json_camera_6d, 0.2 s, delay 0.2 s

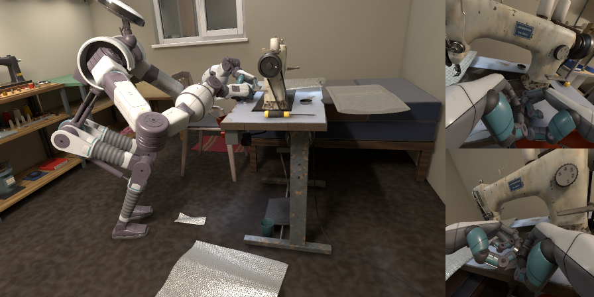R 122 -267 1555, 32 28 91, 95 -15 -29, 0, tips 24 47 133, 27 72 135, 9 54 93. L 127 -286 1551, -13 92 -36, -97 -5 22, 7, tips 25 -39 133, 26 -77 135, 9 -55 79. Base. Camera 1132, -8 -92 -39
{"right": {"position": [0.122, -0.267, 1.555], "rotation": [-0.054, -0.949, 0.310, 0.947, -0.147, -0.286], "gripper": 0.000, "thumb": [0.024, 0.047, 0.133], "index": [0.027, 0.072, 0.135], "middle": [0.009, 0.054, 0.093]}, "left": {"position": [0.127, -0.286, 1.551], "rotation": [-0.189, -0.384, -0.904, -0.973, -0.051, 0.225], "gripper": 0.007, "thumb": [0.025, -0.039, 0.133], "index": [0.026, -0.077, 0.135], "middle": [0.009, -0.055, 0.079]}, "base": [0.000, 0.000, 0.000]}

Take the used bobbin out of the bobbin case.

{"right": {"position": [0.124, -0.268, 1.554], "rotation": [-0.054, -0.949, 0.310, 0.947, -0.148, -0.286], "gripper": 0.000, "thumb": [0.025, 0.051, 0.131], "index": [0.028, 0.067, 0.134], "middle": [0.009, 0.054, 0.090]}, "left": {"position": [0.127, -0.286, 1.551], "rotation": [-0.188, -0.384, -0.904, -0.973, -0.051, 0.224], "gripper": 0.000, "thumb": [0.026, -0.048, 0.130], "index": [0.028, -0.069, 0.131], "middle": [0.009, -0.055, 0.079]}, "base": [0.000, 0.000, 0.000]}
